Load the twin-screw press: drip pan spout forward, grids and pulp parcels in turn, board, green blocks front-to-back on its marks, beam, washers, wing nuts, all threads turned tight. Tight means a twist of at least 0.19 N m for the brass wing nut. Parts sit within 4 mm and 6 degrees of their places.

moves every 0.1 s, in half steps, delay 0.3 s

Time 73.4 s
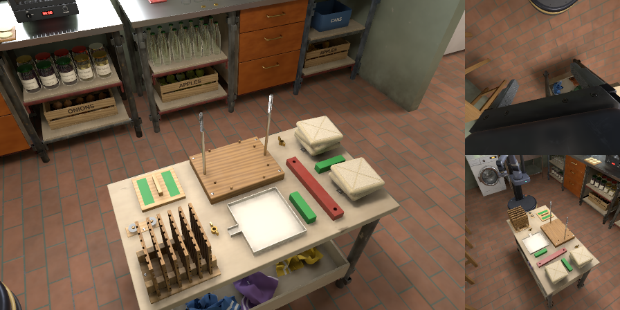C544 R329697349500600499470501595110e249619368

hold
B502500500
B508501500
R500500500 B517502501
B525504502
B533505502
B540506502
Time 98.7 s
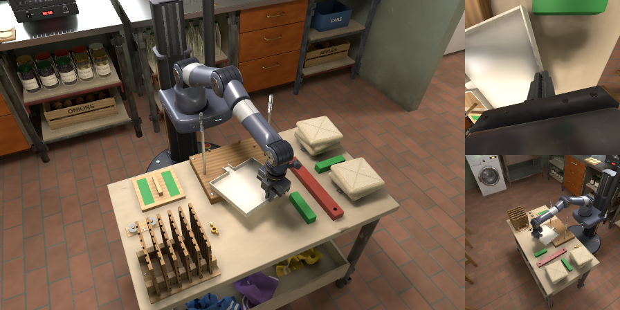C544 R537742443496600503563504423005e496664512

R441510554508524509500
R430520563512518508500
R496496501500500500500 B500500500
hold
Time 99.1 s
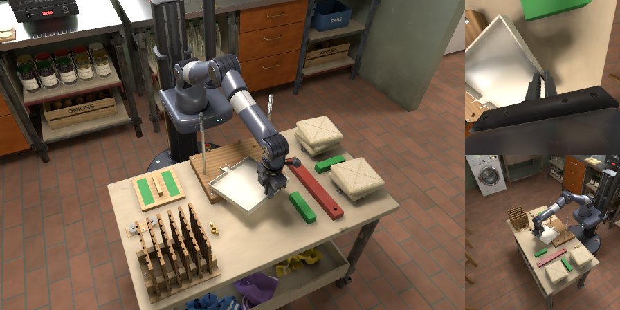C544 R536740446502600499548498412020e493653517

hold
hold
hold
hold
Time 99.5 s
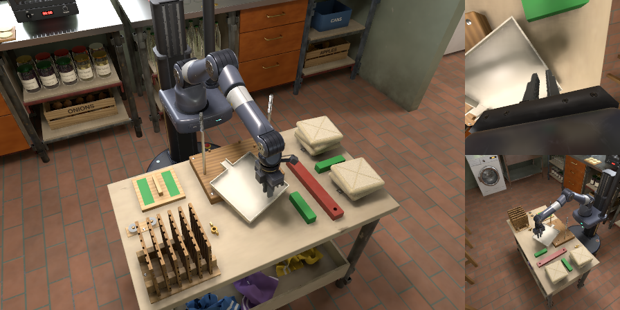C544 R535739446503600498548497412008e492653517

hold
R490496505502498501522
R480492511504494501500
R463486520509490505500
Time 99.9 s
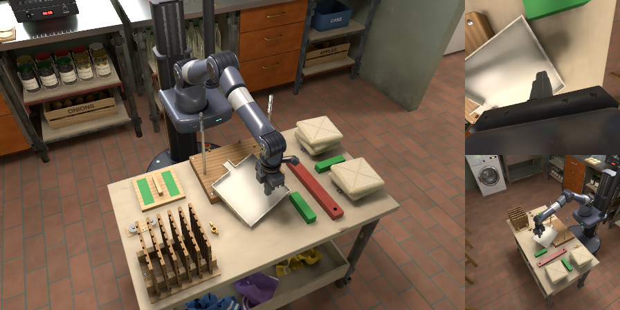C544 R536740446502600499548498412000e493654516

R447482533512486508500
R427478545518482509500
R412472554522480511500
R409472557524480509500
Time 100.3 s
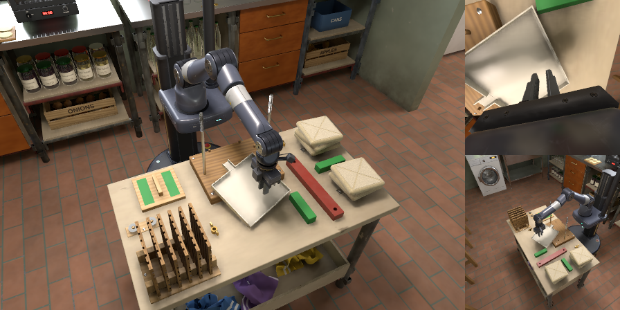C544 R529737451498600505554505416022e490650518

R412476558523480507500
R426488554519484506500
R441498545517488505500
R460508532512492501500
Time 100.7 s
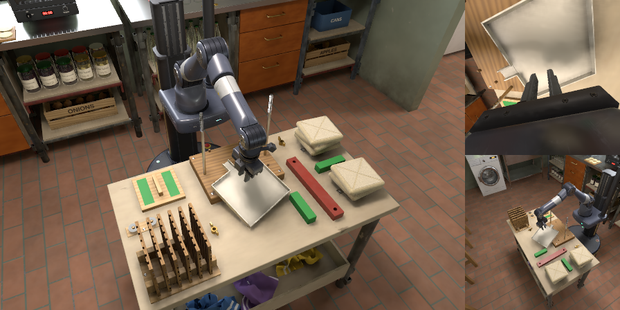C544 R510732462490597520565522428022e483641521

R477512521506496500500
R488512513
R494510507
hold
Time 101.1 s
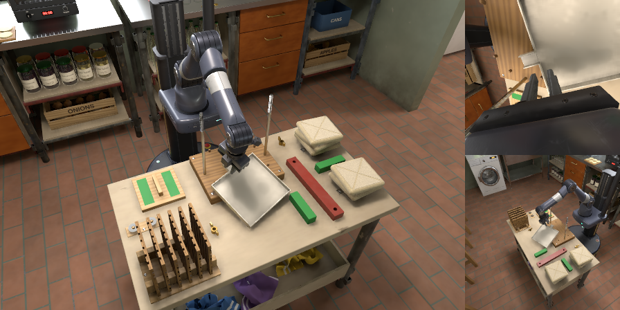C544 R500734470487595528570529435022e479638522

hold
hold
hold
hold
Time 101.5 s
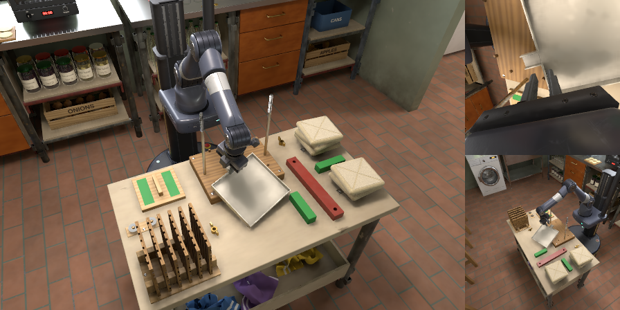C544 R500735470487595529570530434022e479638522

R501500502
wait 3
R496504501
R496512501498500501500
R493520502
R493528504498502501500
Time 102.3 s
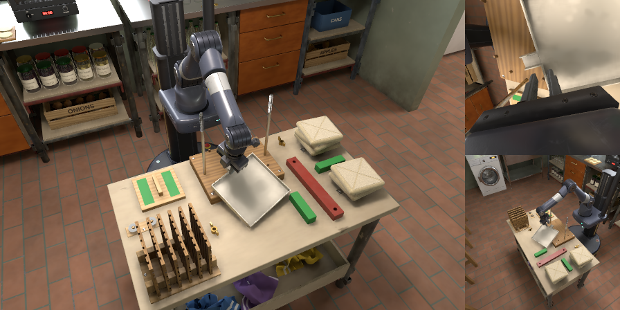C544 R500735470487595529570529434022e479638522

R491532508
R493530510
R495522509
R496514505
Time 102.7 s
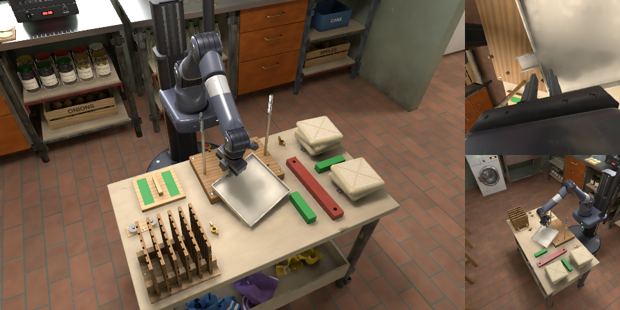C544 R499742471486595527569529433022e480640521

R499506504
hold
hold
R499500502500500500478
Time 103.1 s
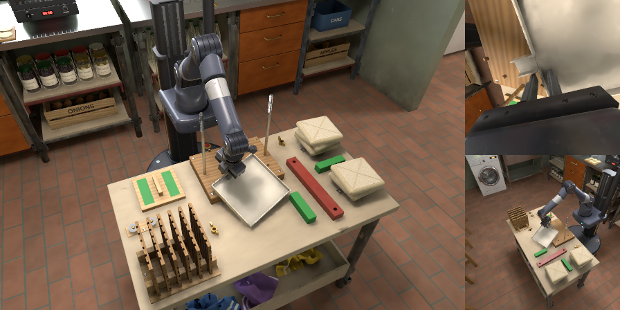C544 R498745472486595527569529433022e480640520

hold
hold
R497500503
hold
hold
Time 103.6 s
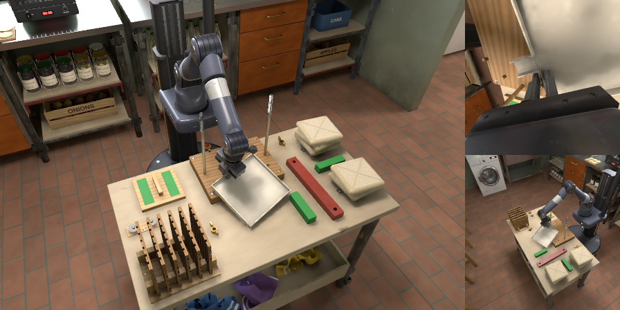C544 R498745472486595527569529433006e480640520

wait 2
R497502503498500499500
R496502507494500498500
R497504512490502497500
R496504520488506497500
R497504526487508496500
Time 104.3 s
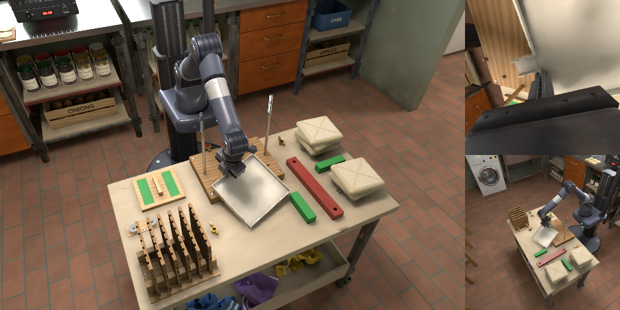C544 R498745472487596525569527433003e479639522

R497506532487510496500
R498504535488512497500
R500504537492514500500
R499504539494516500500
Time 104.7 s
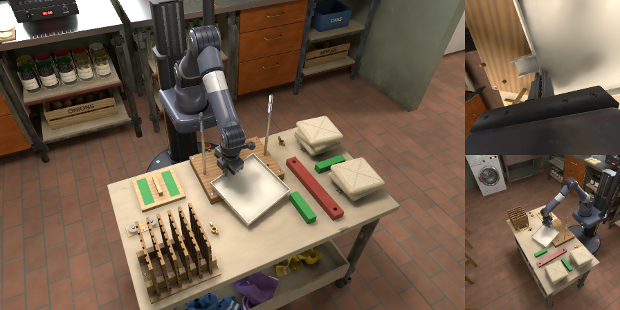C544 R498746476491598516566518427003e477633527

R501504540494516500500
R501504540494516500500
R501504540496516501500
R501502540498514501500
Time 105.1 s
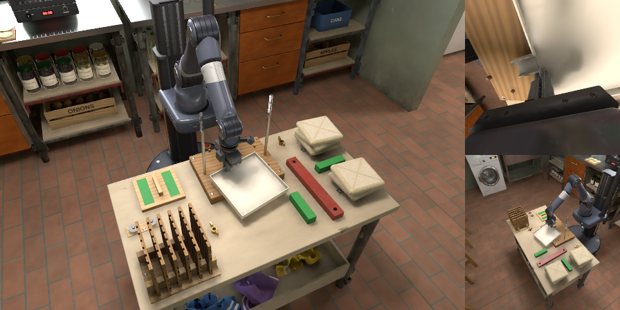C544 R498747483495600509556510418003e476628534

R499502539499512502500
R493500540500510500500
R486500542500506500500
R481500543
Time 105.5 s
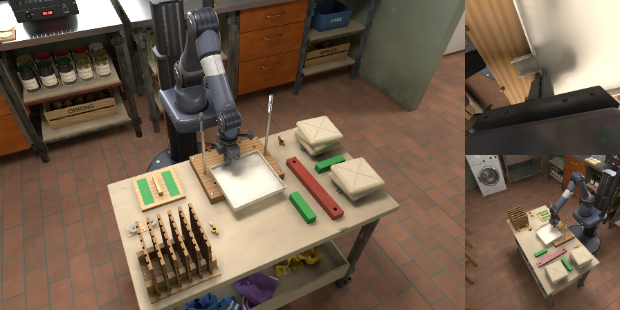C544 R499747492496600504545505411003e476624539

R479498544
R479498544
R479498544502500501500
R481498538
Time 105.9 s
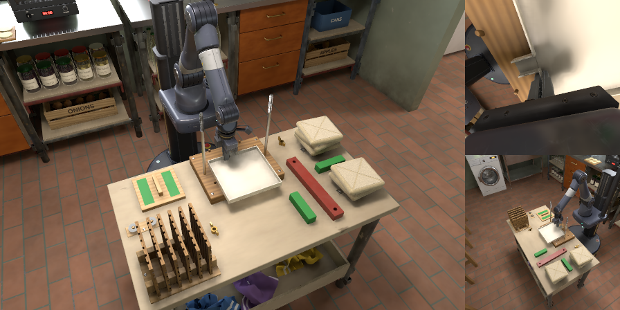C544 R496747500497600503543504410003e474621544

R484498533
R489498524
R491498516
hold
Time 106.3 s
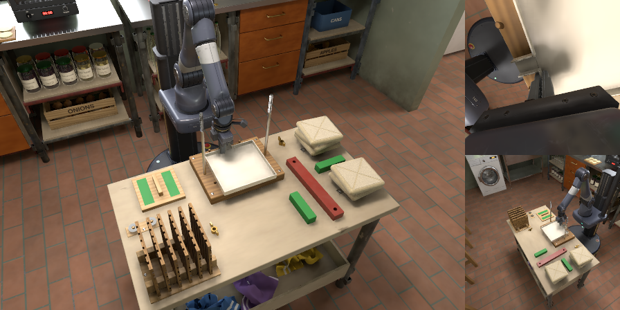C544 R492747509498600503542504410003e471618549

hold
hold
R498500506
R497502512500498500500
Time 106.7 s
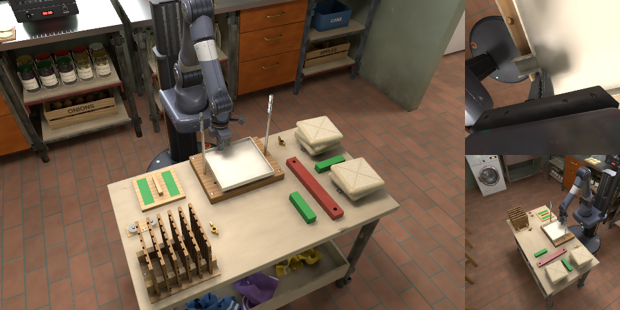C544 R491747511497600503543504410003e471617551

R494502515
R493502517
R493504517500500500500
R492506512
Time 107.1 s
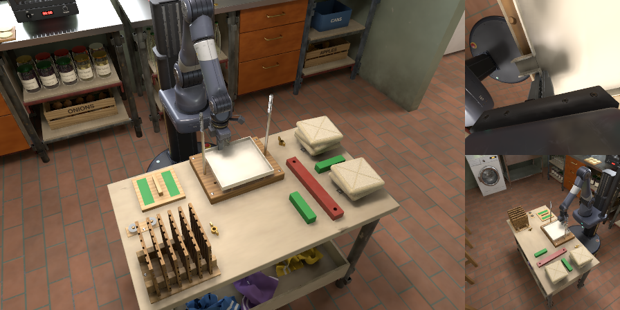C544 R490747513498600502543503410003e471617551

R494510507
R500512500497500497500
R501514498
R501518498
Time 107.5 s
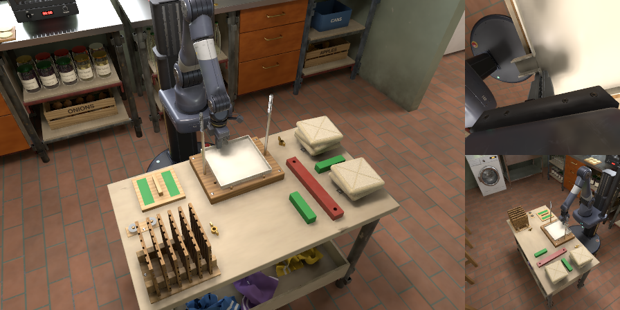C544 R489749516497600504543505410003e471617551

R501518498496500499500
hold
hold
R501510498
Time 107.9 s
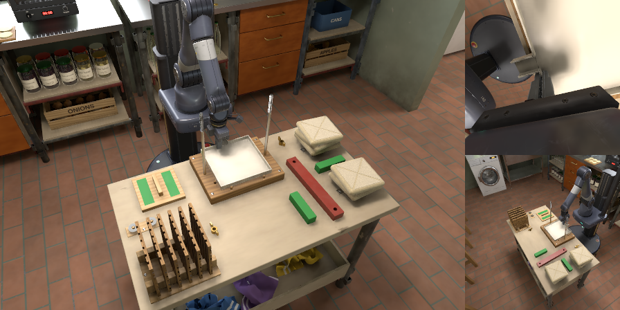C544 R489749515498600502543503410003e471617551

R501504498
R501500496
R504500495
R502502494
R501506496
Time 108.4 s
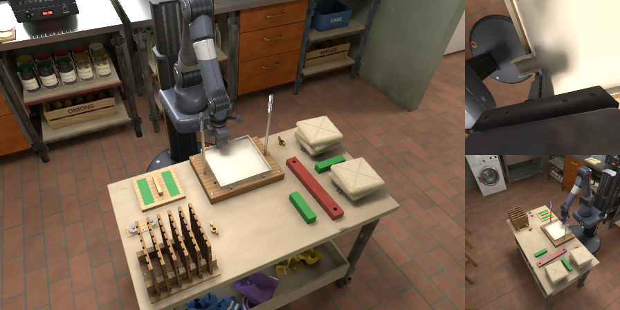C544 R489749515498600502543503410003e471617552

R501508498
R498506499
hold
hold
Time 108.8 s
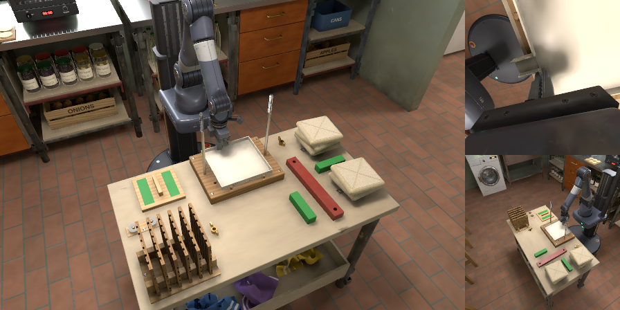C544 R489751515498600501543501410003e471618550

hold
R500500500500500500515
hold
hold
R498500501
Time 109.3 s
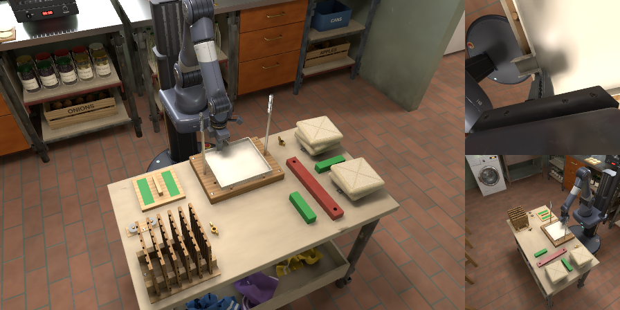C544 R489751515498600501543501410003e472618550

hold
hold
hold
R500488500502500501505
R502476501
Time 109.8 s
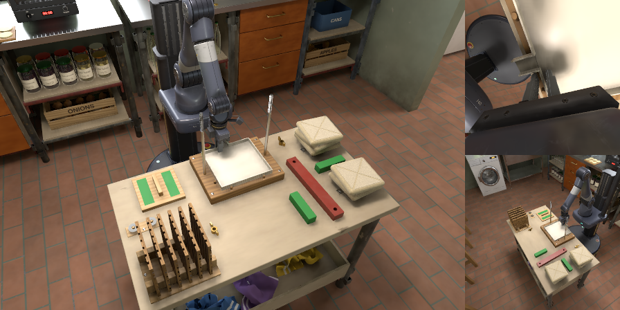C544 R489751515498600501543501410018e472618550

R502460501
R501452498
R501458498
R498472499
R498486501
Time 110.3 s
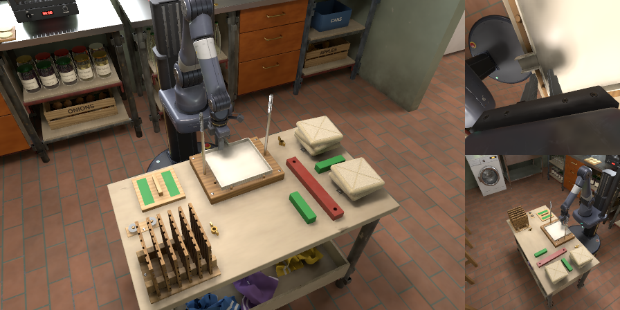C544 R490745515498600501543502410023e468615556

hold
R500500500
hold
hold
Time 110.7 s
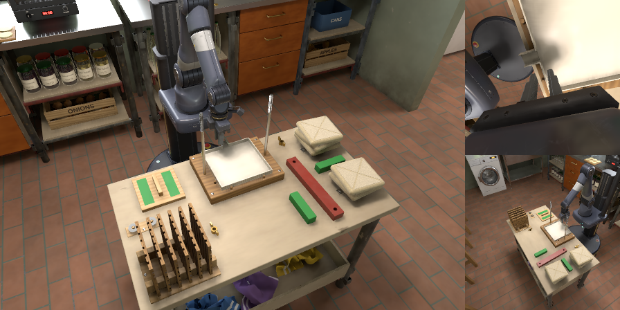C544 R490739515498600501543502410023e467614560

hold
hold
R498502499
hold
R500500500
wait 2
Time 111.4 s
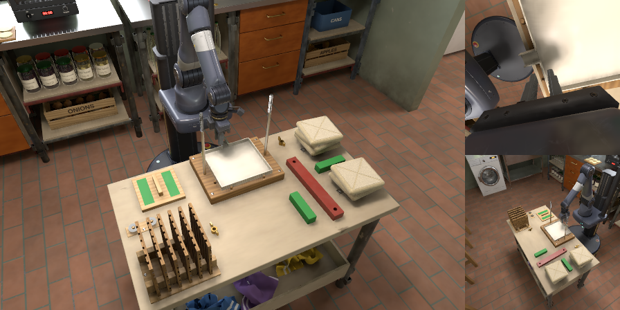C544 R490740514498600501543502410023e467614559

B496498500
B486493498
B472485496
B461479495
B455476494
B455477494
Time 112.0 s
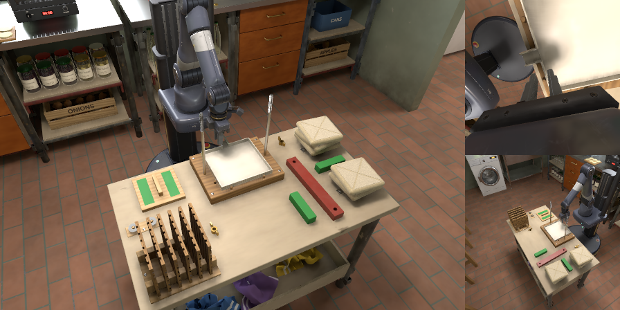C544 R486740517498600502543502410023e461614563

B460480495
B470485496
B484492498
hold
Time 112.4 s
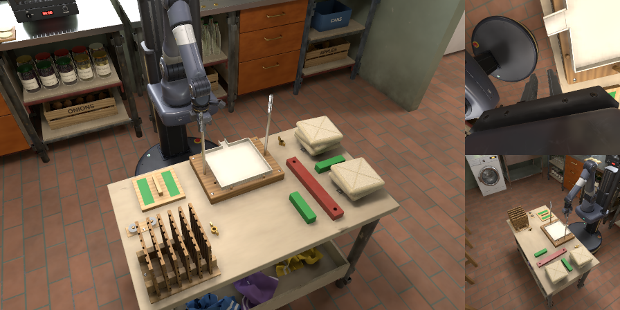C544 R467740529498600501541502409023e443614575

hold
hold
hold
R498500499
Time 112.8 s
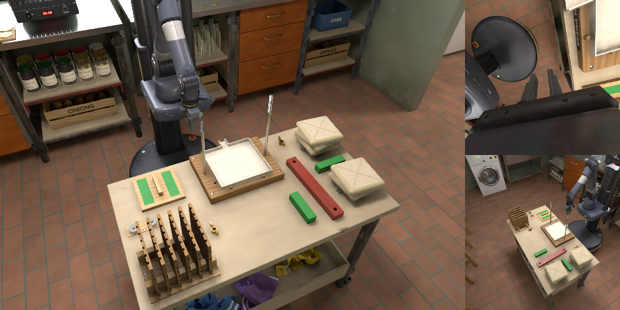C544 R461740533498600501541502409023e439614578

R498500491501504496500
R499500479500508492500
R498500458500516484500
R496500437500522477500
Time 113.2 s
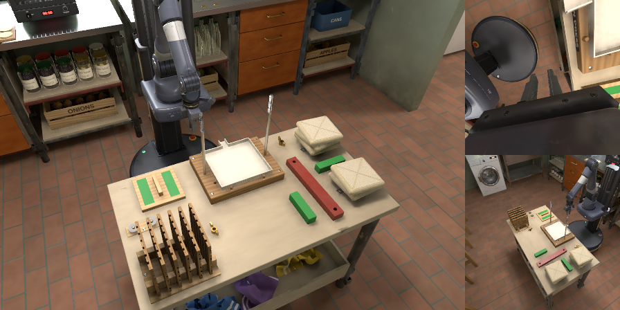C544 R461740533498600502541502409023e439614578

R491498415497530470500
R486496395497534464500
R481496383494536459500
R478494378492538459500
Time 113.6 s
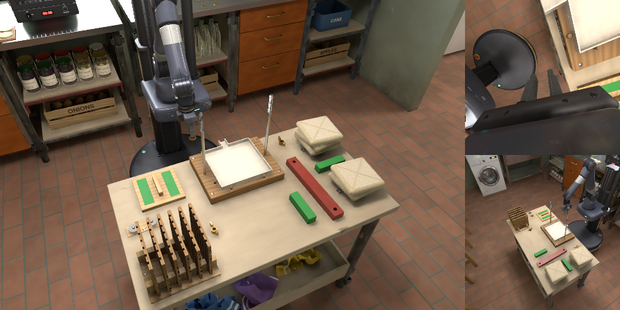C544 R460740521513599501528497404023e436616570

R478494378490538460500
R476494378486536459500
R472494377484536459500
R470494378484536459500
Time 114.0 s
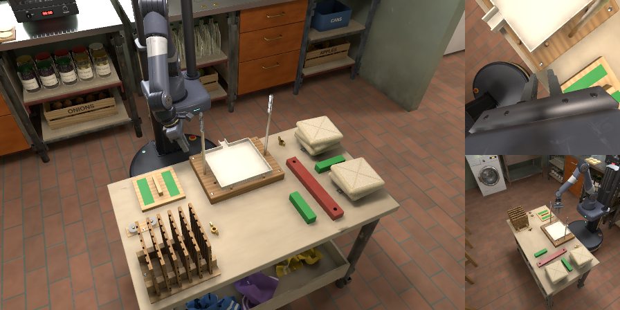C544 R456739496540591490498490401023e428623556

R467496380481536460500
R465496381480536460500
R464496385480536460500
R463496389479536461500
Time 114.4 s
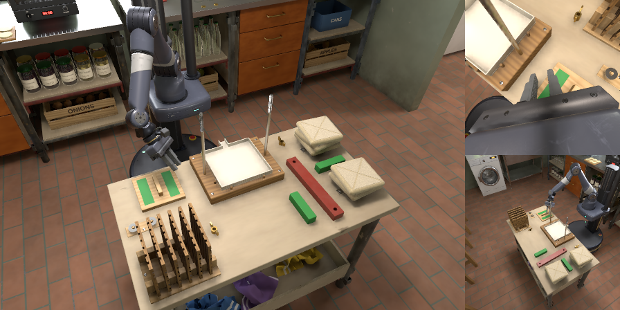C544 R450738469560573467467485407023e419633542

R462498391477536461500
R462500393475536462500
R461502395475538462500
R460504401474536464500
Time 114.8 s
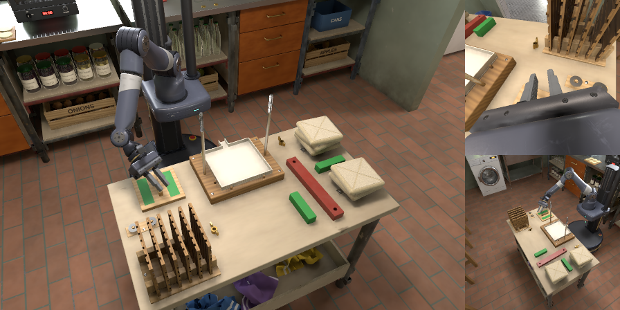C544 R441738443566547441439486422023e412648531

R466508410477532469500
R471510420480530472500
R485508440485522479500
R495508457489516485500
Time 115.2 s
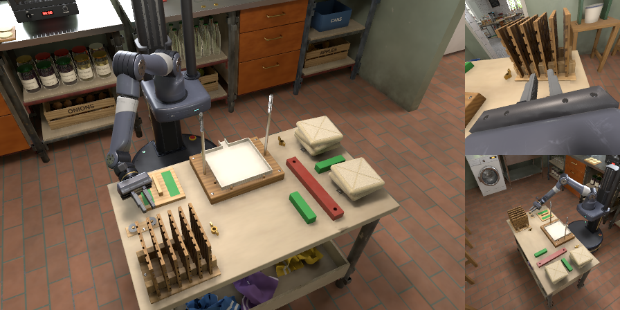C544 R432739420555517418418493443023e410666521

R503502474
R505500487499502498500
R503498495
R504500501
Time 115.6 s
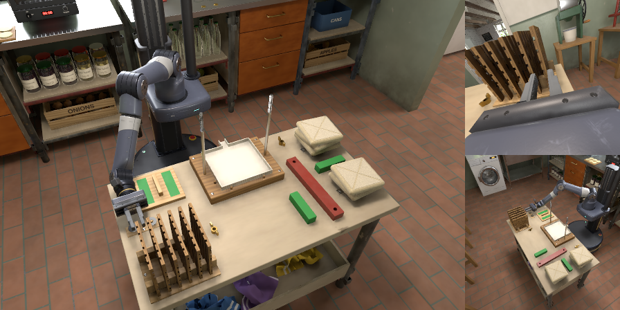C544 R428741408544502410410500456023e412677516

hold
hold
hold
hold
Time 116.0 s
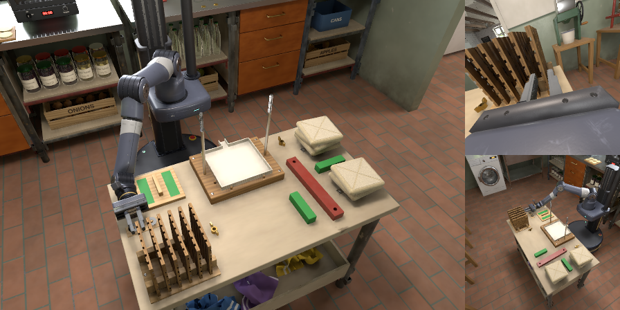C544 R429741407543501410410501457023e412678516

R501496502
hold
hold
R501498502
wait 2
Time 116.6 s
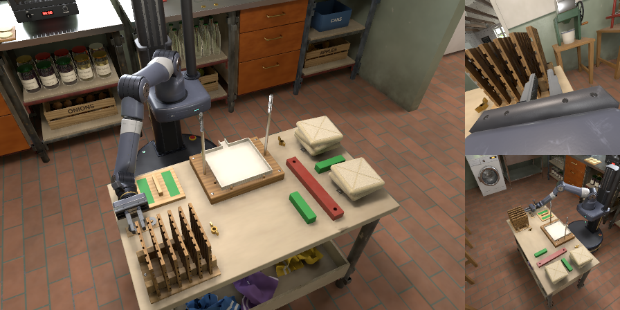C544 R429741407543501410410501457023e413678516

R502498499
R504498493
R508496484
R512494476
R513496472500502500500
R513496474
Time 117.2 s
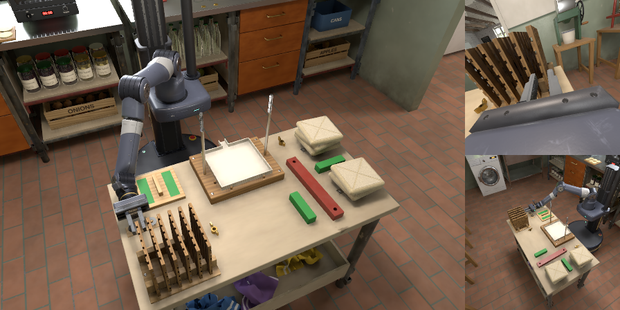C544 R430741404543501410410500457023e413679516

R509496482
R505496489498500499500
hold
hold
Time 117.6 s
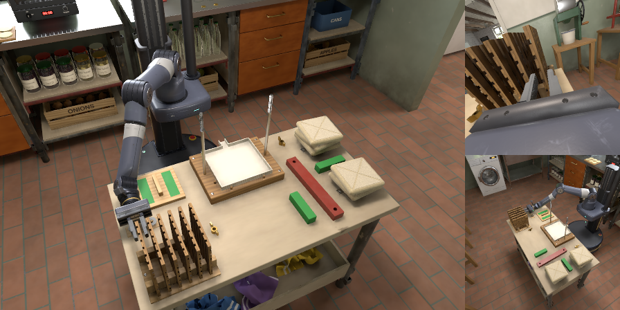C544 R433740399543501410410500457023e416683515

hold
R499498502500500500477
hold
hold
hold
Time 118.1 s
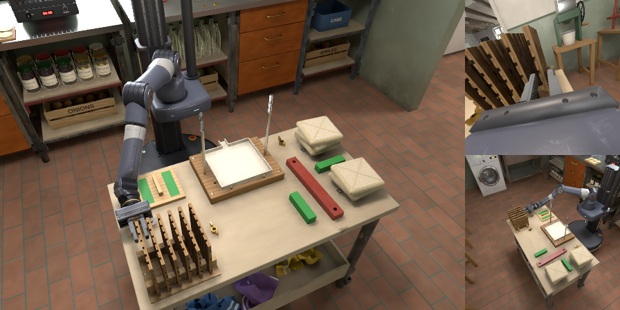C544 R433740398543501410410500457022e416684514

hold
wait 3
R501494504
R499490504
R498486506
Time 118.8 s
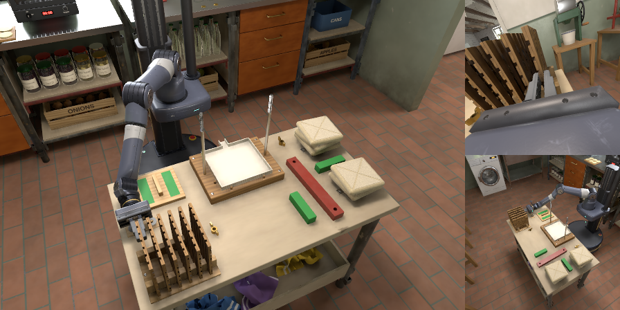C544 R433740398543501410410500457010e416684514

R498486506
hold
hold
hold
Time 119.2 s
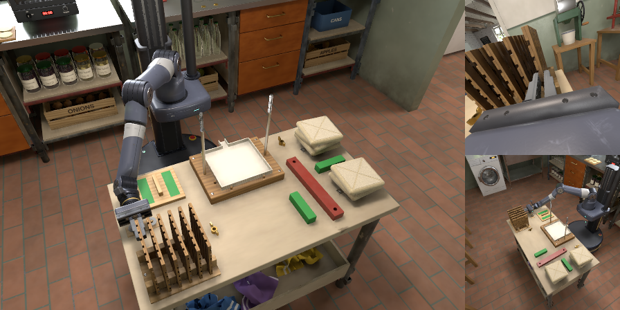C544 R433739399543501410410500457010e416681515

R498488506
R497478510
R494464515
R491452520
R487432526498500501500
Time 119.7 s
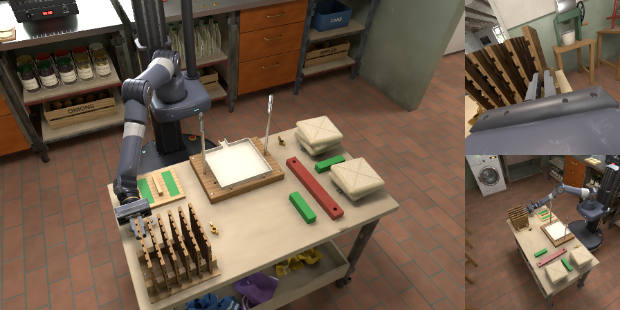C544 R433737399543501410410500457010e415679515

R485418525497500505500
R491408518497500512500
R499404512498502516500
R512400509498500522500
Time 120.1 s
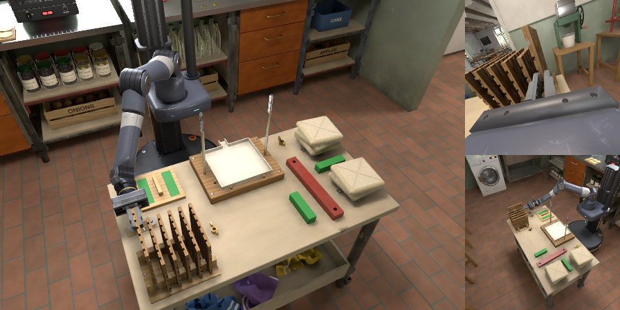C544 R430725404543501409409499457010e414666520

R527398507497498528500
R543402511494494531500
R556408517493492533500
R569416522493490535500
